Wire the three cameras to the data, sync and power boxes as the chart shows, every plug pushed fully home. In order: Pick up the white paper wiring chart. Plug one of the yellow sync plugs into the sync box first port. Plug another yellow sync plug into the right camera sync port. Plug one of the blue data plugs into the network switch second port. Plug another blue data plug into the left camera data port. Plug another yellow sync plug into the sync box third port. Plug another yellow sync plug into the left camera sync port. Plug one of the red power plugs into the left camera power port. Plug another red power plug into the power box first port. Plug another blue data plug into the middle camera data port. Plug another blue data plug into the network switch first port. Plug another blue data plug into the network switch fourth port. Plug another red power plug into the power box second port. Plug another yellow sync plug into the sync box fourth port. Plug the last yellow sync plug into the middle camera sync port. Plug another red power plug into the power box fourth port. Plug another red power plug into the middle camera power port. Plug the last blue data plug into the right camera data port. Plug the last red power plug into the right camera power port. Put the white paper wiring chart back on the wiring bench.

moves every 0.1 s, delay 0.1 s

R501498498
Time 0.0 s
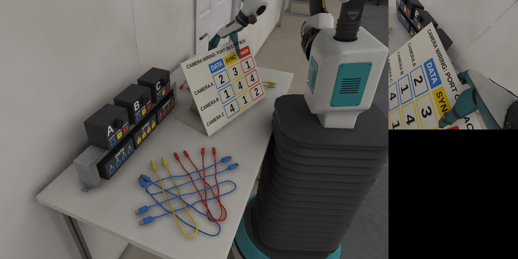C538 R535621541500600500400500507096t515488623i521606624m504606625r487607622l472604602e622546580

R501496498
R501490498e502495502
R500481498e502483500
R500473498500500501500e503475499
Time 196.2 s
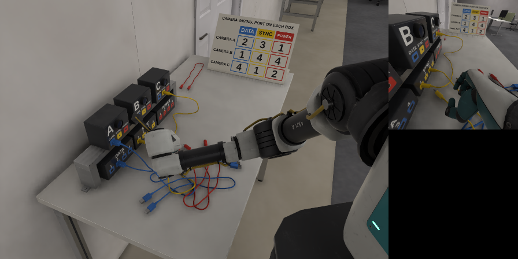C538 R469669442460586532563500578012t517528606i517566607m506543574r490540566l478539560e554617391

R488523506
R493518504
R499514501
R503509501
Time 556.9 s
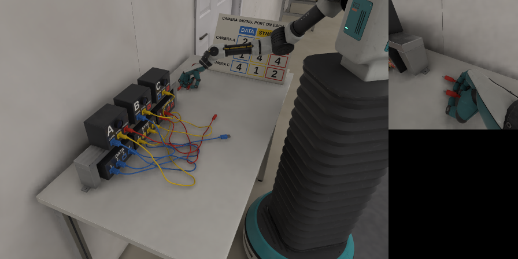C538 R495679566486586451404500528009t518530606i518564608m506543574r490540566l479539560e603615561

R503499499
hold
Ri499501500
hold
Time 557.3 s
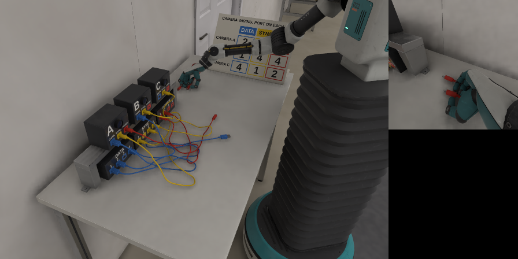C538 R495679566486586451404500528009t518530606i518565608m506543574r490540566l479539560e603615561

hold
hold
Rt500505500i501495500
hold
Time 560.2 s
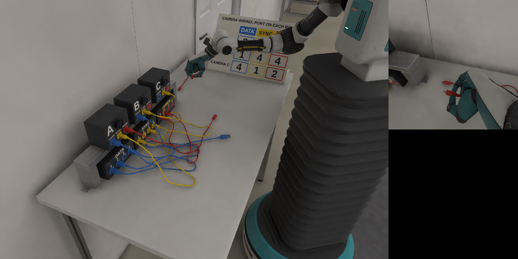C538 R503662562481589458420511559002t517534606i519556608m506545563r490543556l478541551e616618565

R514497489501521497500
R514498489502520498500
R513499489502519498500
R513499488501518498500
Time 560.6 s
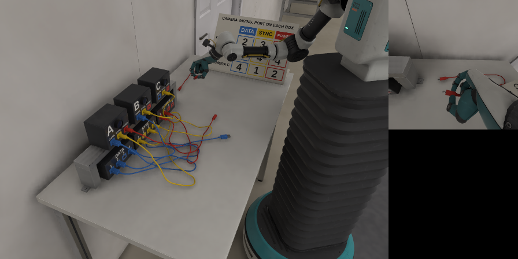C538 R508661558472591468443512581002t518534606i521556608m506545563r490543556l478541551e619624556

R511498489501517499500
R510498490501515499500
R506499494501509500500
R503499497t502508496i499493495l500501499
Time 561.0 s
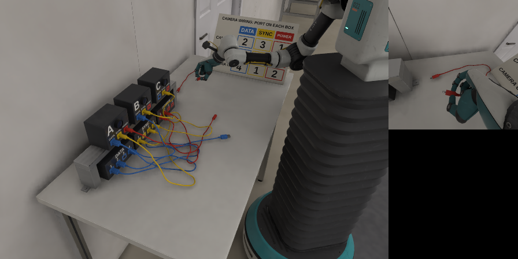C538 R510661555468591473457511590002t518534606i521556608m506545563r490543556l478541551e619628547

Rt501505498i498495497r500501499
hold
Rt501505498i500496498
B500500501
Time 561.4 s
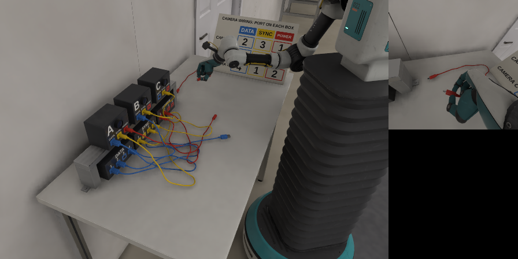C538 R510661555468591473457511590002t518534606i519557608m506545563r490543555l478542550e619628547

B498498510
B496495526
B493492543
B491489556
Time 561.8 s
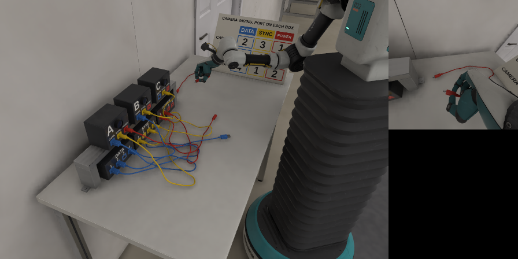C538 R506661545470591471450511586002t518534606i519557608m506545563r490543555l478542550e615628547

B490487565
B491486565
B492487560
B494490548
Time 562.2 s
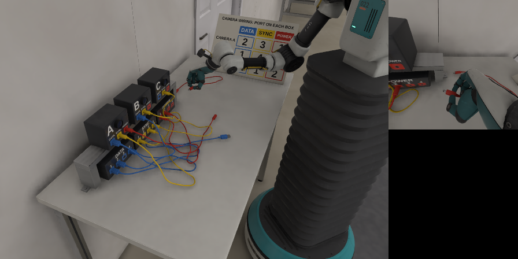C538 R499661528475591466437511576002t518534606i519557608m506545563r490543555l478542550e604628545

B497493531
hold
hold
hold
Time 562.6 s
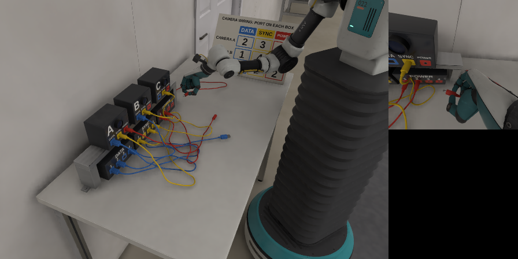C538 R496661521478591465432511573002t518534606i519557608m506545563r490543555l478542550e600628544

hold
hold
hold
hold
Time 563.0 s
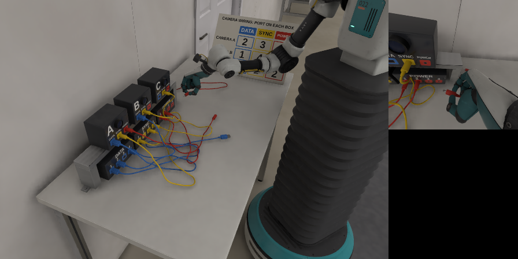C538 R496661521477591465433511573002t518534606i519557608m506545563r490543555l478542550e600628544

hold
hold
R504499498500505500500
R507499497501510500500
R509499495501514500500
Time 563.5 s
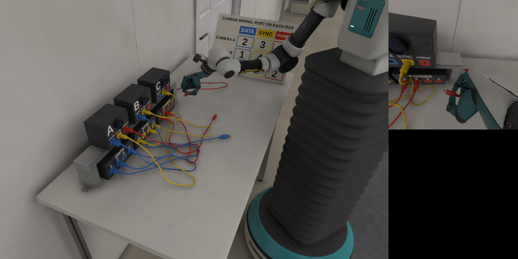C538 R497661521476591466435511576002t518534606i519557608m506545563r490543555l478542550e601629542

R510499494502517500500
R511499493502519500500
R511499492502520501500i501495497
R510499492502520501500i501495498
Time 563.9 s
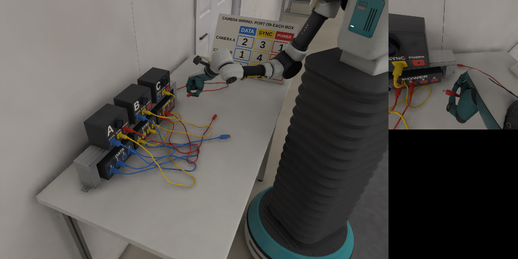C538 R501661519468592476458509590002t518534606i519557608m506545563r490544555l478542550e603632531

R509500493501520501500
R509499493501520501500
R509500493502520501500
R508500492502520501500
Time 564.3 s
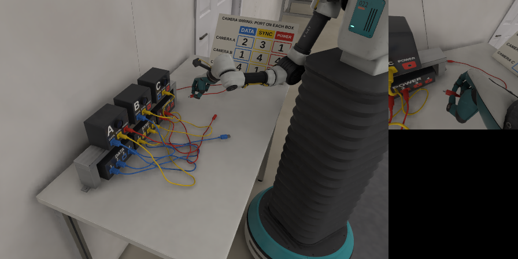C538 R504662517461591487484507598002t518534606i519557608m506545563r490544555l478542550e602632520

R506501492502520502500
R504502492502520503500
R501505492501520503500
R495508492499520504500
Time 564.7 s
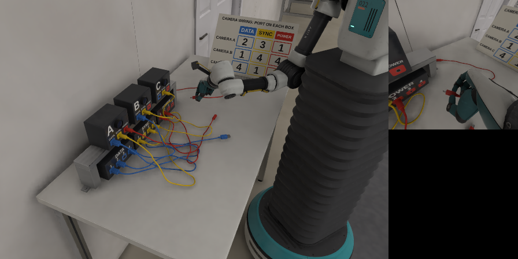C538 R505663515457590499508505600002t518534606i519557608m506545563r490543555l478542550e599630511

R489511492497519505500
R485514492495517506500
R483515493494515507500
R481514495494512507500
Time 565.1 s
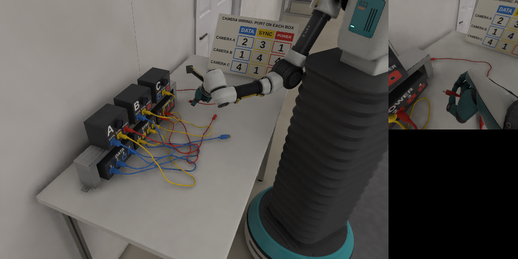C538 R499669512451587507534512593002t518534606i519557608m506545563r490543555l478542550e591626506

R480512498495509506500t501506497i501494497
R481508502t501507497i501493496
R483505506t501508496i501492495
R490502506t501510495
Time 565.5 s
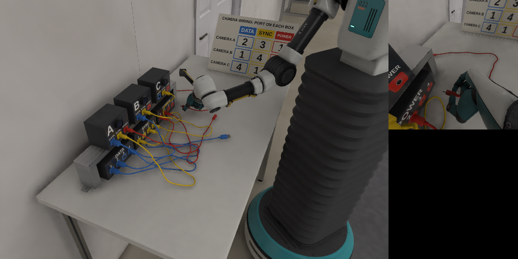C538 R491673512447584508541518589002t518534606i519556608m506545563r490544555l478542550e583622505

Rt501506497i501495497
Rt501505498i501496498
hold
hold
